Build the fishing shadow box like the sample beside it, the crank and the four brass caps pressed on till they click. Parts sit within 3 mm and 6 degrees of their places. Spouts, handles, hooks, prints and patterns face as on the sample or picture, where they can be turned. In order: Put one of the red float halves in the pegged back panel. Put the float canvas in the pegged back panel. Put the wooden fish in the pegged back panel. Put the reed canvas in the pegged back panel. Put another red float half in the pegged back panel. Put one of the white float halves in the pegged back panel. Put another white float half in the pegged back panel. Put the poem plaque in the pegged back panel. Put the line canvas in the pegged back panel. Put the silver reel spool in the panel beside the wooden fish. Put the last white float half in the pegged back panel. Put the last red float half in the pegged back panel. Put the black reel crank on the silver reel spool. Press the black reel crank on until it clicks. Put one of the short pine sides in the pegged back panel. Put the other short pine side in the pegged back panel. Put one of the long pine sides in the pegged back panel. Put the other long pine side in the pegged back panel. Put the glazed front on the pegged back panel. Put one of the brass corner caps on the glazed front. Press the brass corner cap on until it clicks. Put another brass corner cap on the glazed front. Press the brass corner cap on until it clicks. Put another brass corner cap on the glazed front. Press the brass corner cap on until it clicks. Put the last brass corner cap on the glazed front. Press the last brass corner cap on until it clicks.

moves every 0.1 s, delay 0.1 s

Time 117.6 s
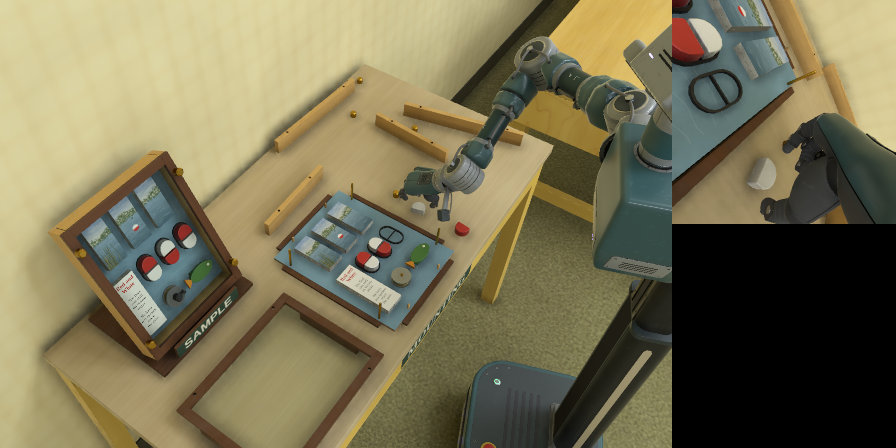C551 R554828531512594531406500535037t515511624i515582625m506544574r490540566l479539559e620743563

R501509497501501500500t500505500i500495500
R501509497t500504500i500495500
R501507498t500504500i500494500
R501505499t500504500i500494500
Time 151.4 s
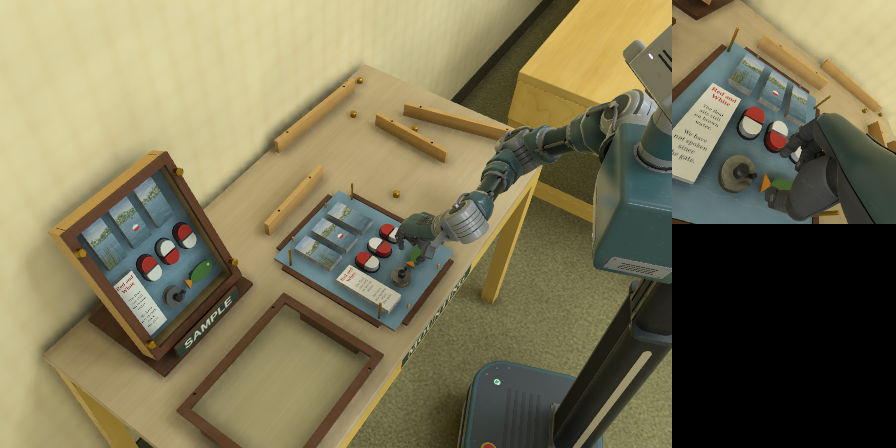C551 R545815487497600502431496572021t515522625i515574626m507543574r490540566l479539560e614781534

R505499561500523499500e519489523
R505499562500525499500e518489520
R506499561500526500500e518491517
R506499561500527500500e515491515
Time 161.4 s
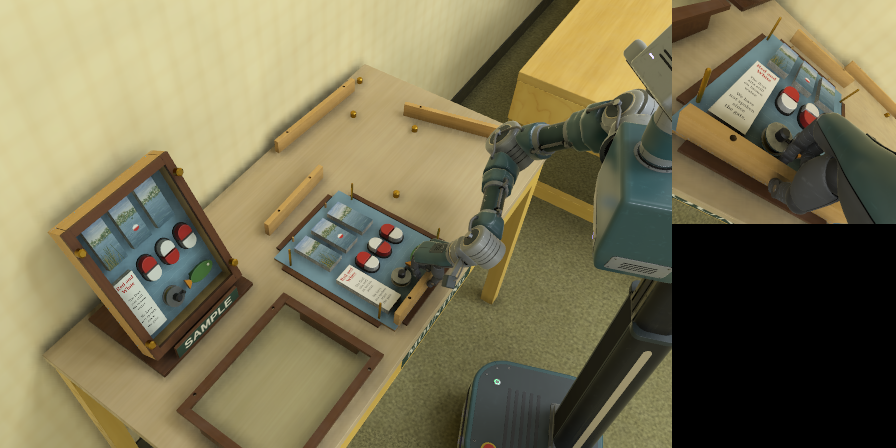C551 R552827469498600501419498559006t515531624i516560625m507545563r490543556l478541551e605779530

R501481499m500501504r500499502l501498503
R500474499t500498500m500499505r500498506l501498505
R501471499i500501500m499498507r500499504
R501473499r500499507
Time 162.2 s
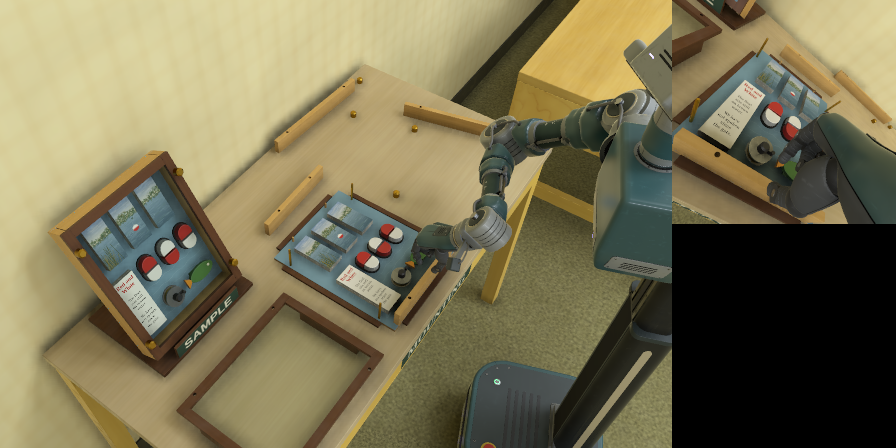C551 R552812469498600501419498559012t515528624i515567626m506543573r490540565l478539557e600775531

Rl500500502
hold
Rr500500501
hold
R501501499
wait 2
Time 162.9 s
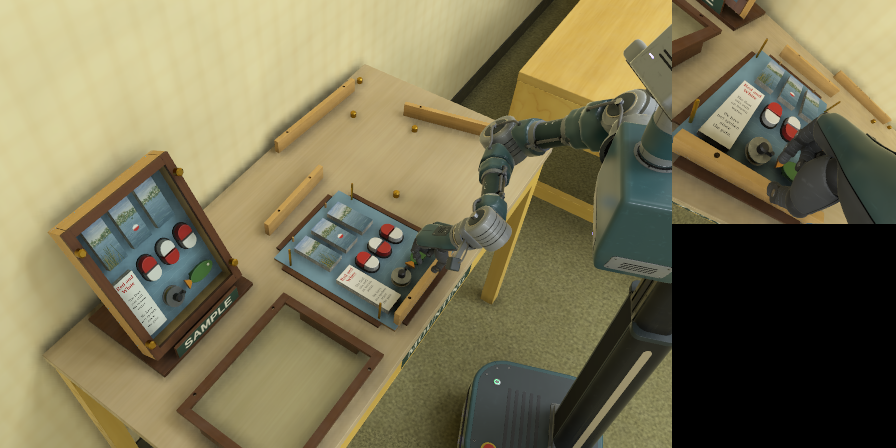C551 R552812469498600501419498559012t515528624i515567626m506543574r490541566l478539560e601775531

hold
B502500498
B508498492
B518496484
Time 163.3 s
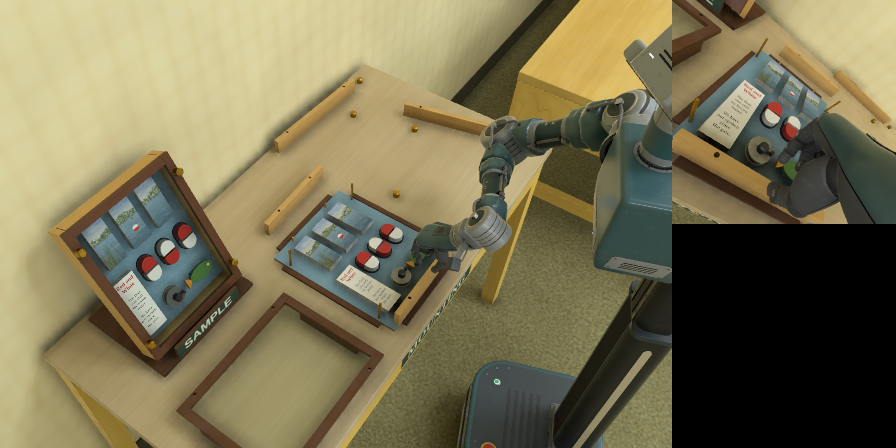C551 R552812470498600501420498559012t515528624i515567626m506543574r490541566l478539560e600775532

B529494475
R498501500500500499500 B539493467
B546491460
R499500499 B550489455
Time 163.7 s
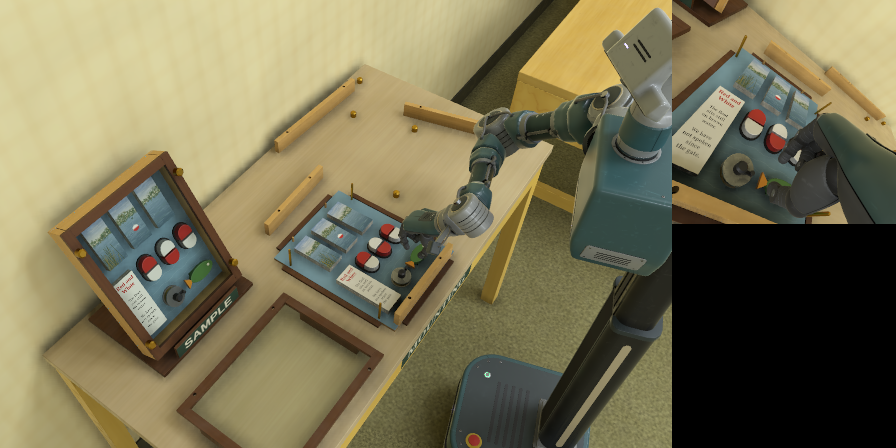C551 R542812484499600501425498566012t515528624i515567626m506543574r490541566l478539560e595775542

B553488452
B555487451
B555487451
B553488453
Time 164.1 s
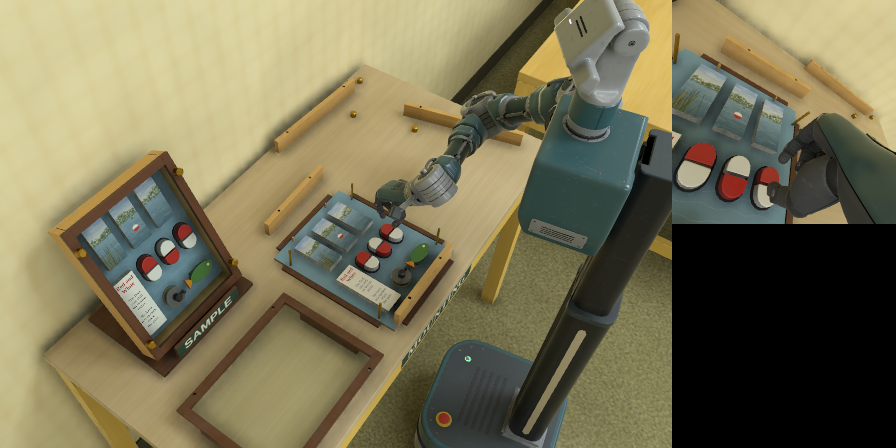C551 R529812510499600501434498575012t515528624i515567626m506543574r490541566l478539560e590775559

B548489457
B542491462
B534492469
B526495476
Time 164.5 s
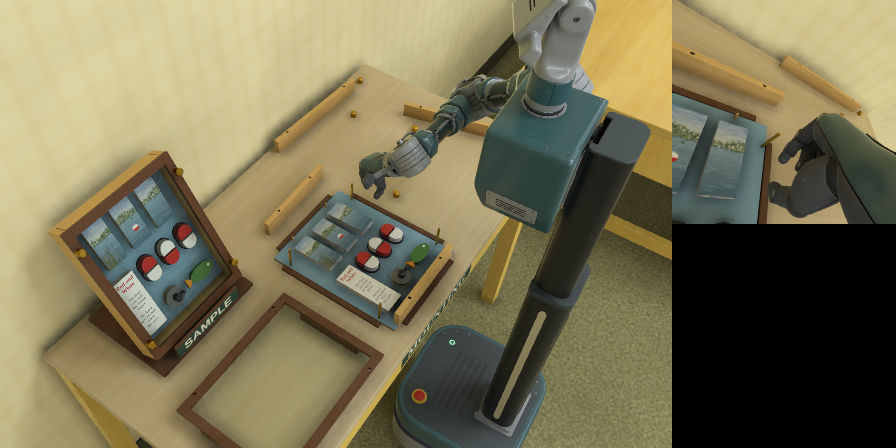C551 R521812531499600501443498582012t515528624i515567626m506543574r490541566l478539560e588775573

B516497486
hold
hold
hold
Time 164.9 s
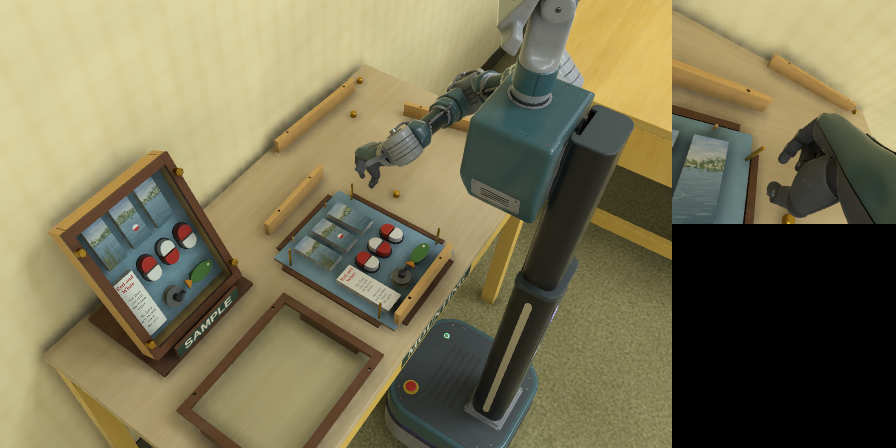C551 R520812535499600502445498584012t515528624i515567626m506543574r490541566l478539560e587775576

hold
hold
hold
hold
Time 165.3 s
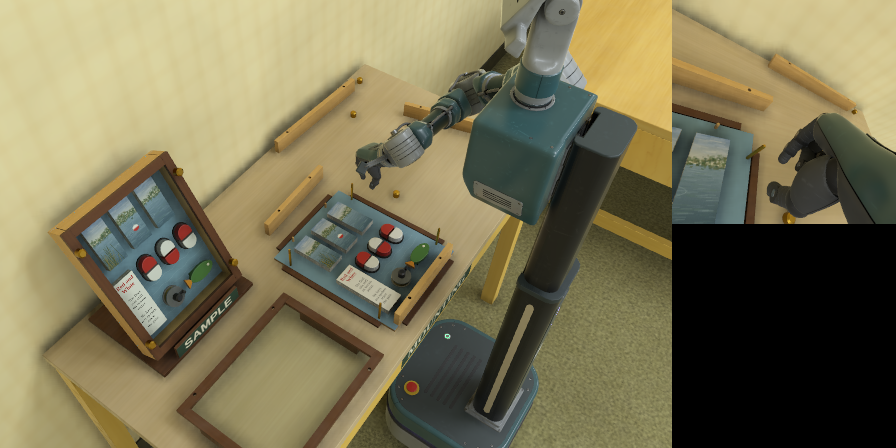C551 R520812535499600502445498584012t515528624i515567626m506543574r490541566l478539560e587775576

hold
R499498499t500499500
R494490499t500495500i499505500
R486483499500498500500
R470483499500495500500i500504500
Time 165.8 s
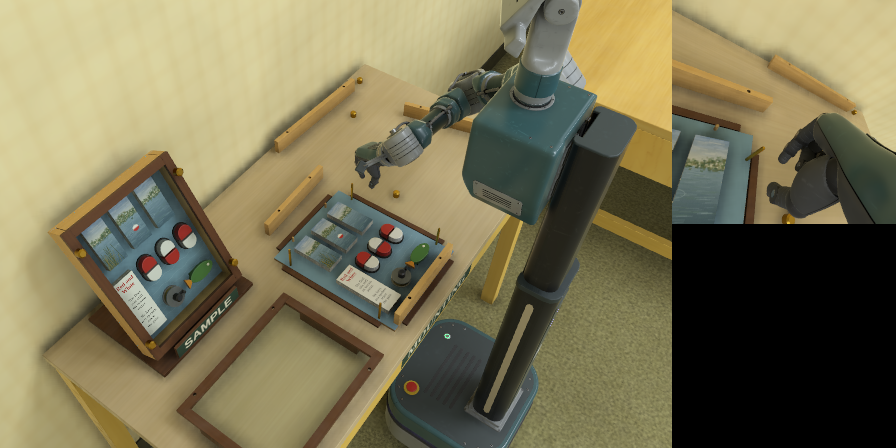C551 R519810536499600502445498583016t515525624i515569626m506543574r490541566l478539560e585774576

R454489500500491500500
R442494501500487500500e470484498
R438498501500484500500e470482497
R437503501499483500500e471484494
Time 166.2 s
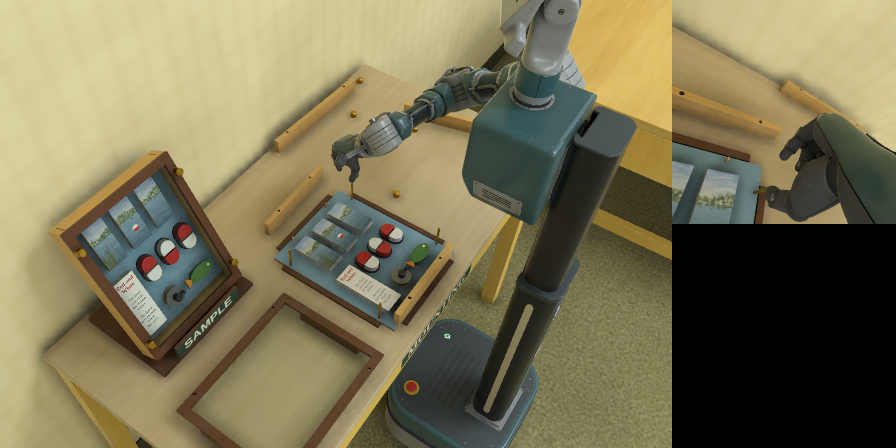C551 R500806536500600501434499575020t515523624i515572626m506543574r490541566l478539560e573769575

R439510500499483500500e474488491
R448520500499485500500e480494489
R460529500500488501500e486500488
R477532500500492501500
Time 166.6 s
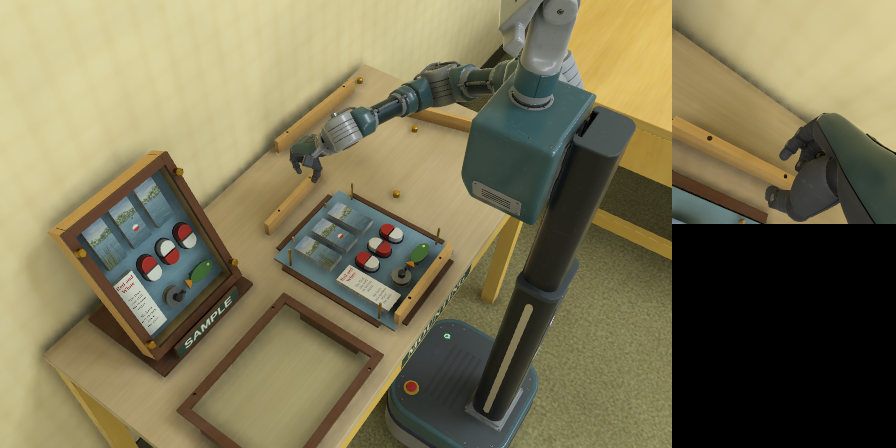C551 R477811537501600500419501559020t515523624i515572626m506543574r490541566l478539560e564766571

R490529499
R498518499
hold
hold
